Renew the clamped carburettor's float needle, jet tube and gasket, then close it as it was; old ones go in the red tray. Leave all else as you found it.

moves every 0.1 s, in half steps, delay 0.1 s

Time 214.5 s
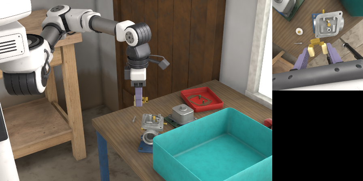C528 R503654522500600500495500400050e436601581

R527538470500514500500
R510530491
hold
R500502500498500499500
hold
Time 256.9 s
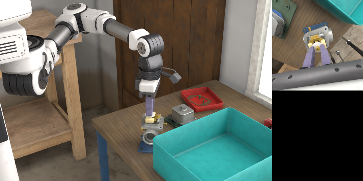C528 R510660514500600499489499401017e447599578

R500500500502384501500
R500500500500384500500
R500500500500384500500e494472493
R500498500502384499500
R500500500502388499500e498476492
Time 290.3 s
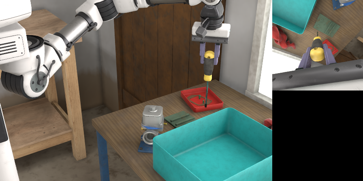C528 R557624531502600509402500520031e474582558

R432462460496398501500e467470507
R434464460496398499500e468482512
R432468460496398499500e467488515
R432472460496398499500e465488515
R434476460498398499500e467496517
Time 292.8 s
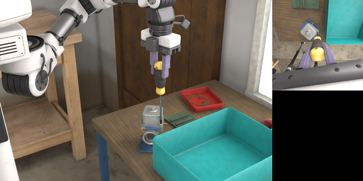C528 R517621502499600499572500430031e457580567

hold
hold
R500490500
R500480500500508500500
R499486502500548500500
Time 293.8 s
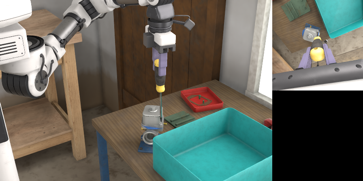C528 R517619503500600500535500406031e460585568

R498506499
R498512499
R498512499
R498508501
R500504500
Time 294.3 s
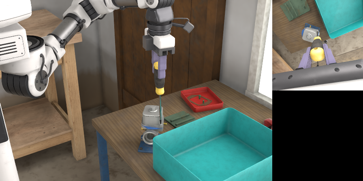C528 R516621503500600499535500406031e459586569

hold
hold
hold
R500490500
R502480499
hold
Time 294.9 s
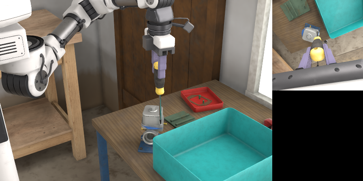C528 R516620503500600500535500406031e459586569

R500498500
hold
hold
hold
R500506500
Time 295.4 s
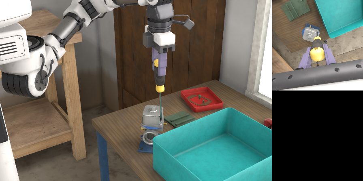C528 R516619503500600500535500406031e459585568

R501514502
R499514502
R498508501
R500504500
hold
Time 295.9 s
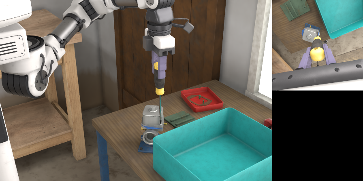C528 R516621503500600499535500406031e459586569

R500500500
hold
R500500500500508500500
R501500504500546500500e503508503
R500500506498586501500e503512503
R502500508498602501500e498500501
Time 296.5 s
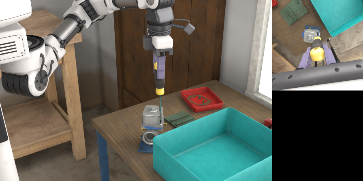C528 R516621504499600500512500401031e460587569

R502500506498606501500e498500501
R503500505498608501500e500500500
R505500505498608501500e498496501
R505500505498608501500e502502499
R507500502498608501500e501498498
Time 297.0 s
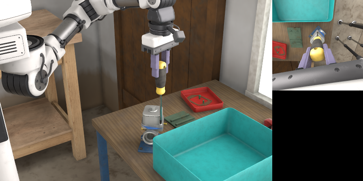C528 R517621505499600500423499436031e459587569

R507500502498608501500e503498497
R506500500500608500500e505496497
R506500498500608500500e510506497
R508498498501600502500e507496494
R504488499501562502500e502486493
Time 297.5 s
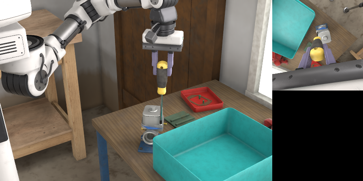C528 R519621505500600500405500531031e460588569

R500478500500514500500
R496482501502454499500
R495494503502406499500e479470497
R492500502502386499500
R492500500500382500500
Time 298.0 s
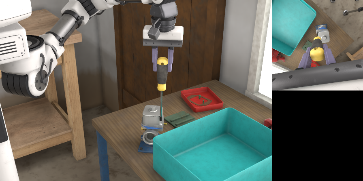C528 R519618506499600500400499503031e458582568

R491500498500382500500e479474497
R491500498502382499500e494498502
R495500495502382499500e496496501
R494500493500382500500e498496499
R496500493500382500500e504506501
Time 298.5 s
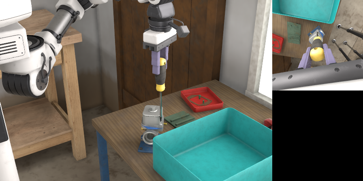C528 R517618505499600500453499412031e454576567

R498500492502382499500e506508500
R500500492502380501500e508504498
R502500491501380502500e505498497
R504500493500382500500e508502498
R505500495502388499500e508502498
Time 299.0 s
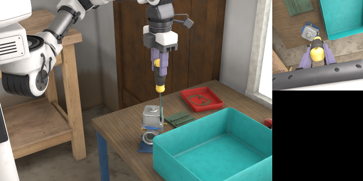C528 R517619503499600499559499419031e455576566

R503500495502420499500e510508499
R501500498502454499500e513516503
R499500498500480500500
R500500500
hold
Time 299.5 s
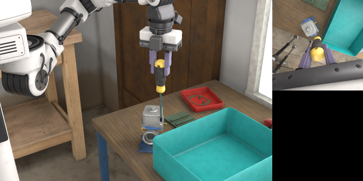C528 R517619502500600499591500460031e457579567

hold
R500506500
R498512501
R498512501
R500510500500506500500
R499506502500544500500
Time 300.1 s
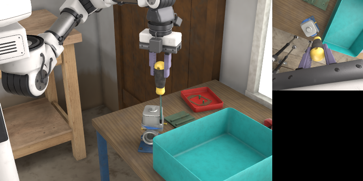C528 R517621502500600499591500459031e457580567

R497504503498586501500e520548511
R495504505498606501500
R498504507498608501500e506526507
R498504507498608501500e493502504
R500504506498608501500e493504506
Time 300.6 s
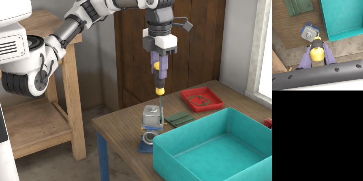C528 R516621503500600500542500409031e460587569

R502504506498610501500e497500503
R504504507498610501500e499504502
R503504505498608501500e498502501
R505504505498608501500e498498501
R505504505498610501500e504504499
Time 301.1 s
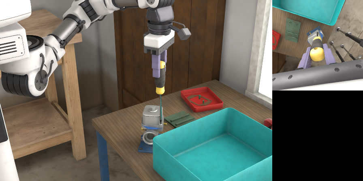C528 R517621505500600500446500416031e459587569

R507504502498610501500e503498497
R506504500500608500500e505500497
R508504500500608500500e505498497
R508504500501610502500e508504498
R508502498500602500500e505498497
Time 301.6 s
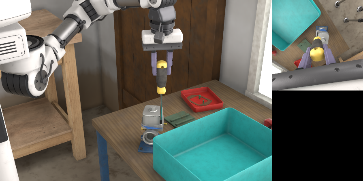C528 R519621505500600500400500502031e460587569

R504492499500564500500e503492495
R500482500500514500500e500482492
R496484501500454500500
R495494503502406499500e479468497
R492498502502386499500
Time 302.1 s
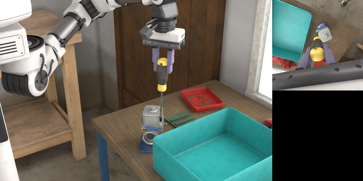C528 R519619505500600500406500534031e459583568

R492500500500382500500
R491500498500382500500e481476497
R491500498500382500500e494498502
R495500495501382502500e496496499
R494500493501382502500e499496498
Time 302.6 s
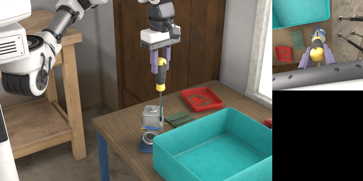C528 R517619505500600500427499432031e454576567

R496500493502382499500e506506500
R498500492502382499500e506506500
R500500492502382499500e508506498
R502500491502380501500e510504497
R502500493501380502500e510502497
